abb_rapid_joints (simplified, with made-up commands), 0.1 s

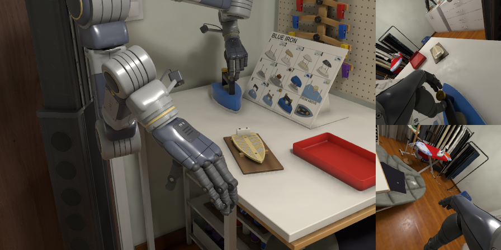R joints 42 4 19 127 23 -100 -31, 302 -420 1040, 0 0 -100, 94 -34 0, 96, tips 15 -12 123, 21 106 124, 4 106 125, -13 107 122, -28 104 102. L joints 35 71 100 58 -71 -109 -168, 298 529 950, 0 0 -100, -32 95 0, 30, tips 15 -25 124, 23 -69 125, 7 -70 126, -10 -40 66, -22 -39 60. Torso joints 717. Base. Camera 394 -1030 1441, -16 90 -41, 99 16 -4
T_ROB_R: MoveAbsJ [41.5,4.0,19.1,126.7,22.5,-100.1,-30.8], v10, fine, tool0;
T_ROB_R: g_MoveTo 96.0;
T_ROB_R: Set_thumb [14.9,-12.0,123.1];
T_ROB_R: Set_index [21.1,105.6,124.2];
T_ROB_R: Set_middle [3.9,106.3,125.3];
T_ROB_R: Set_ring [-12.5,106.7,121.6];
T_ROB_R: Set_little [-28.2,104.4,102.2];
T_ROB_L: MoveAbsJ [35.0,71.3,99.5,58.0,-70.8,-108.7,-167.7], v10, fine, tool0;
T_ROB_L: g_MoveTo 29.8;
T_ROB_L: Set_thumb [15.0,-24.6,124.1];
T_ROB_L: Set_index [23.4,-69.2,125.4];
T_ROB_L: Set_middle [6.7,-69.6,125.6];
T_ROB_L: Set_ring [-9.7,-40.1,66.0];
T_ROB_L: Set_little [-21.5,-38.9,59.7];
Set_torso [716.9];
Set_base [0.0,0.0,0.0];

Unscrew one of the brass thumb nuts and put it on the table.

T_ROB_L: MoveAbsJ [35.1,71.3,99.6,58.1,-70.6,-108.5,-167.4], v10, fine, tool0;
T_ROB_L: g_MoveTo 25.8;
T_ROB_L: Set_thumb [15.0,-27.6,124.1];
T_ROB_L: Set_index [23.4,-65.2,125.4];
T_ROB_L: Set_middle [6.7,-64.6,125.7];
T_ROB_L: Set_little [-21.1,-39.1,59.2];
